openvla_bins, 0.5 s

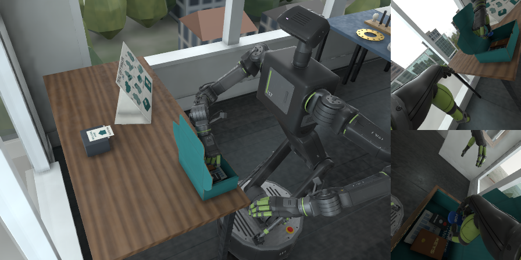R 68 139 1377, -4 75 66, 42 61 -67, 15, tips 16 25 106, 17 66 108, 6 45 64, -10 42 57, -22 41 52. L 254 300 1144, -36 65 67, 90 43 7, 96, tips 15 17 120, 21 -110 121, 4 -111 123, -12 -111 119, -28 -108 100. Base. Camera 1134, 3 -75 -66

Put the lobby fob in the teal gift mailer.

128 170 164 129 127 127 0 128 128 128 128 128 128 128 128 128 128 128 128 128 128 128 128 128 128 128 128 128 255 128 128 128 128 128 128 128 128 128 128 128 128 128 128 128 128 128 128
